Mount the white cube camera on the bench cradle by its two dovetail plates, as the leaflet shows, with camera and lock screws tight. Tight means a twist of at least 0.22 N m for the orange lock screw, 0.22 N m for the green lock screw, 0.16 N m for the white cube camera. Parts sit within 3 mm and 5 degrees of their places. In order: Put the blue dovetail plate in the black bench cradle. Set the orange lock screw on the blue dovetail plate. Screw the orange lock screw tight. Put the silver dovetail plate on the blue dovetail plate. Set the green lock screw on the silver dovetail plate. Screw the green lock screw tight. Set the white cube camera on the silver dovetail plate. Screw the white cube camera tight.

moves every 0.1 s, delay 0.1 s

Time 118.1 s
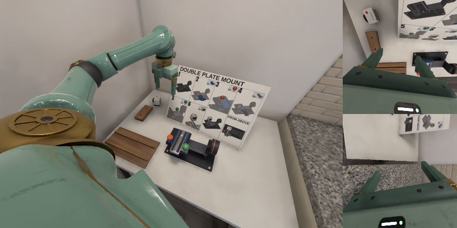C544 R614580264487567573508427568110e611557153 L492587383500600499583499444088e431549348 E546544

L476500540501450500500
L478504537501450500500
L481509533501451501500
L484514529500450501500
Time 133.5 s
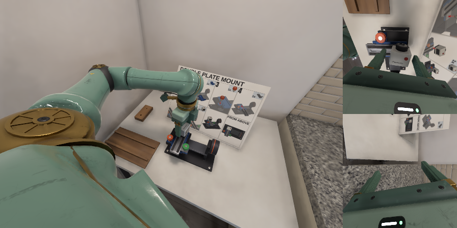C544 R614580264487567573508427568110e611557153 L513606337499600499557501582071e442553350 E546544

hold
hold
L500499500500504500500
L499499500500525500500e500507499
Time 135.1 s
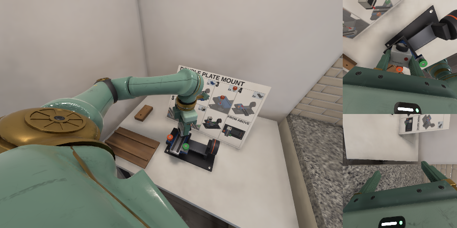C544 R614580264487567573508427568110e611557153 L513606337499600500504500400047e443565347 E546544

L500500499500554501500
L500499499499534501500
L500499499500512501500
hold
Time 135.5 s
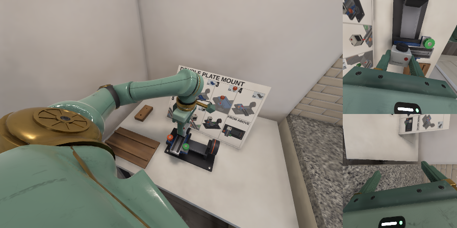C544 R614580264487567573508427568110e611557153 L514606337500600500444500417047e444569346 E546544

hold
L499499499500499501524
hold
hold
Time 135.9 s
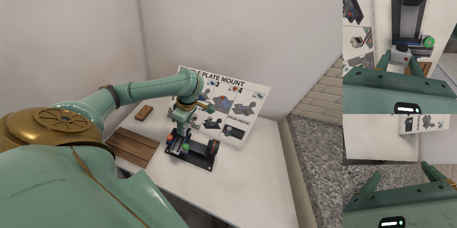C544 R614580264487567573508427568110e611557153 L514606337500600500444499417062e444569346 E546544

L500500500500500500500
L500500500500487500500
L500500500500463500500
L500500500500446500500
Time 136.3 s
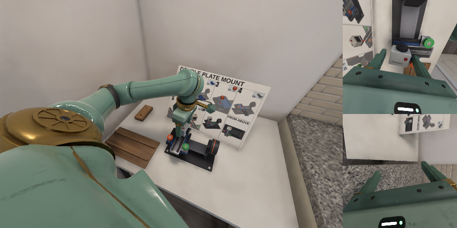C544 R614580264487567573508427568110e611557153 L513606337499600500450499413071e444569346 E546544

L499500500500441500500
L499499500500441500500e497490503
L500499499500441499500
L500499500500441500500
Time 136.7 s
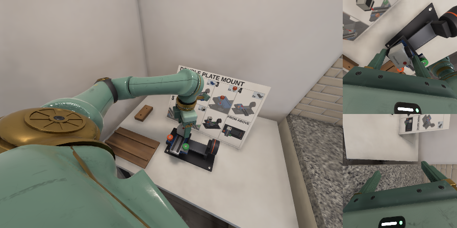C544 R614580264487567573508427568110e611557153 L513606337499600499532500405071e443563348 E546544

L500499500500441500500
L500500500500442500500
L500499500501442500500
L500499500501441500500
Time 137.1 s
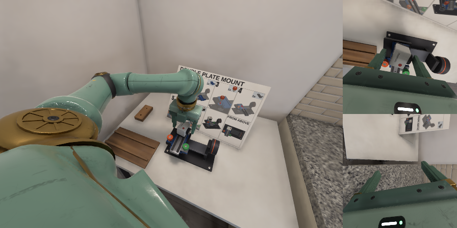C544 R614580264487567573508427568110e611557153 L513606337499600499597501477071e442557349 E546544

L499499499500441500500
L499500499499441500500
L500500500500441500500
L500500500500455500500
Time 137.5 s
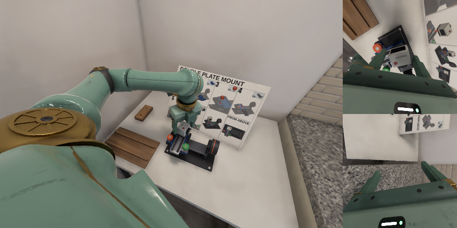C544 R614580264487567573508427568110e611557153 L513606337499600499579501562071e442554350 E546544

L500499500500478500500
L499499500500495500464
hold
hold
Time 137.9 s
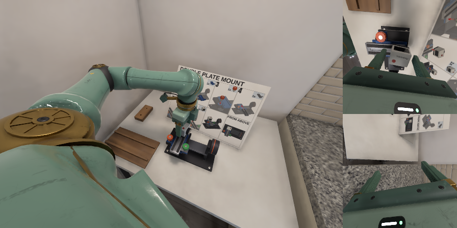C544 R614580264487567573508427568110e611557153 L513606337499600499556501583057e442553350 E546544

hold
L500500500500514500500
L500500500500538500500
L500500499500553500500e501511498
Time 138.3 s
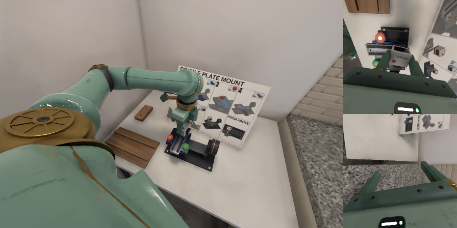C544 R614580264487567573508427568110e611557153 L513606337499600499563501578047e442553350 E546544

L500500499500558500500
L500500499500559500500
L500500499500559500500
L500500499500559500500
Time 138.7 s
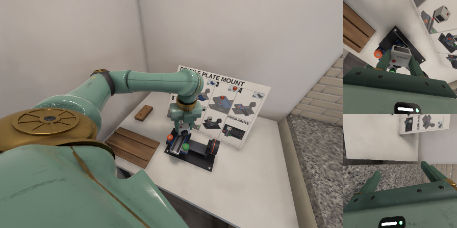C544 R614580264487567573508427568110e611557153 L513606337499600499600501504047e442557349 E546544

L499500499500559500500
L499500499500559500500
L499500499500558501500e502512497
L499500499500558501500
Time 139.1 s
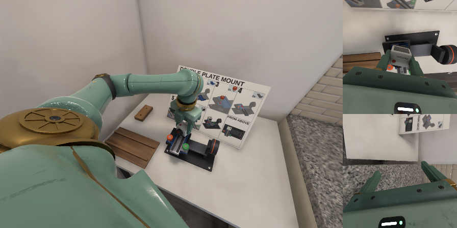C544 R614580264487567573508427568110e611557153 L513606337499600499565500424047e442561348 E546544

L499500499500559501500
L499500499500559501500
L499500499500559501500e504514495
L499500500500545501500
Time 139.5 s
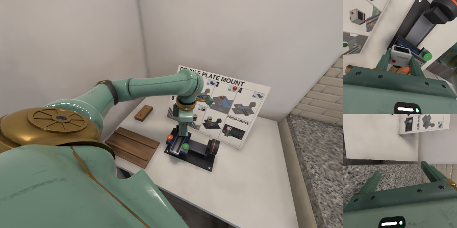C544 R614580264487567573508427568110e611557153 L513606337500600499482499402047e443566347 E546544

L499500500500522501500
L499500500500506501524
hold
hold
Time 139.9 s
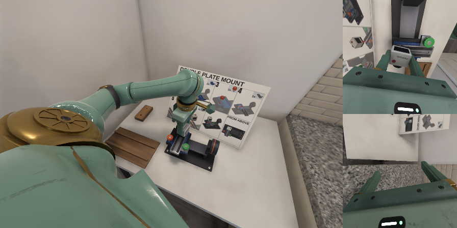C544 R614580264487567573508427568110e611557153 L514606337499600499443499418047e444569346 E546544

hold
L500499499500486500500
L500499499500462500500
L500499500500446500500
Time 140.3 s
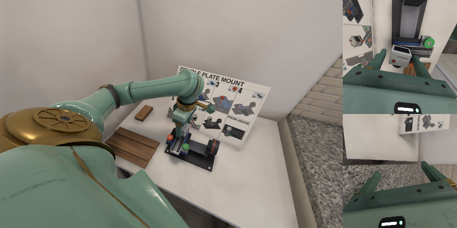C544 R614580264487567573508427568110e611557153 L514606337499600499451499413071e444569346 E546544

L500500500501443500500
L499500500501441500500e497491503
L500499500500441499500
L500499500500442499500
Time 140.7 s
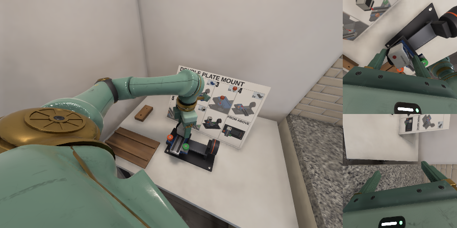C544 R614580264487567573508427568110e611557153 L513606337499600499533500406071e443563348 E546544

L500499500500441500500
L500499499500441500500
L500499500500441500500
L499500500500441500500
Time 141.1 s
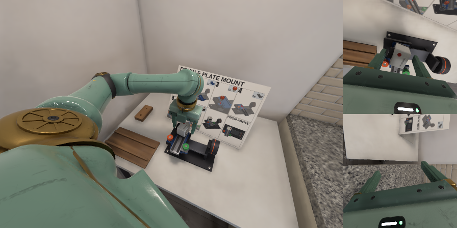C544 R614580264487567573508427568110e611557153 L514606337499600499594500467071e443559349 E546544

L499500500500441500500
L500499499500441500500
L500499500500442500500
L500500500500455500500
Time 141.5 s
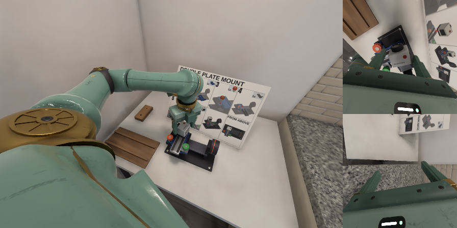C544 R614580264487567573508427568110e611557153 L513606337499600499584501553071e442554350 E546544

L500500500500478500500
L500499500500495500464
hold
hold
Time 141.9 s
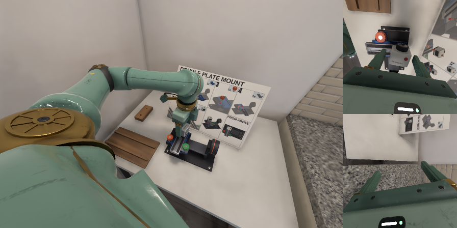C544 R614580264487567573508427568110e611557153 L514606337499600499556501583051e442553350 E546544

L499500500
L499500500500513500500
L499500500500537500500
L499500500500554500500
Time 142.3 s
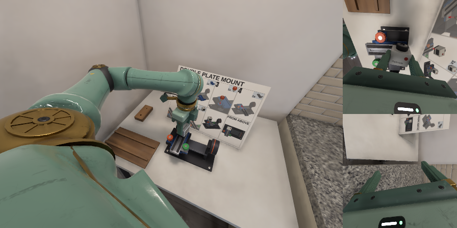C544 R614580264487567573508427568110e611557153 L513606337499600499562501578047e442553350 E546544

L499500500500558500500e501511498
L500500500500558500500
L500500500500559500500
L500500500500559500500
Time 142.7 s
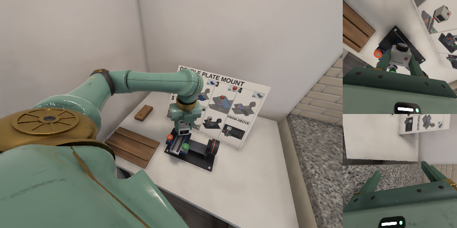C544 R614580264487567573508427568110e611557153 L513606337499600499600501494047e442558349 E546544

L500500500500559500500
L500500500500559500500
L500500500500559500500e502512497
L500500500500558500500
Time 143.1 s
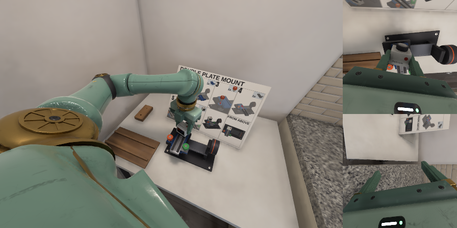C544 R614580264487567573508427568110e611557153 L513606337499600499565500424047e443561348 E546544

L500500500500558500500
L500500500500559500500
L500500500500559500500e504516494
L500500499500545500500
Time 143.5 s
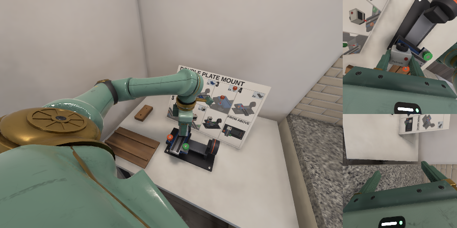C544 R614579264487567573508427568110e611557153 L513606337499600499482499402047e443565347 E546544

L500500499500521500500
hold
hold
L500500499500500500524
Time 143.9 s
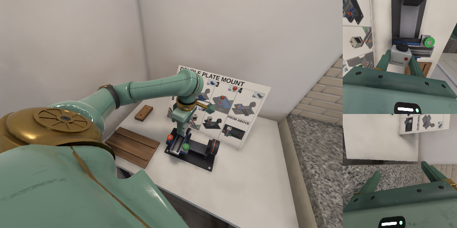C544 R614580264487567573508427568110e611557153 L513606337499600499444499417047e444569346 E546544

hold
hold
hold
L499500500500496500500
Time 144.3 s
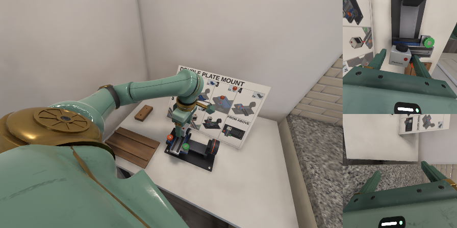C544 R614580264487567573508427568110e611557153 L513606337499600499444499417071e444569346 E546544

L499500500500475500500
L500499500500453500500
L500499500500443500500
L500499500500442500500
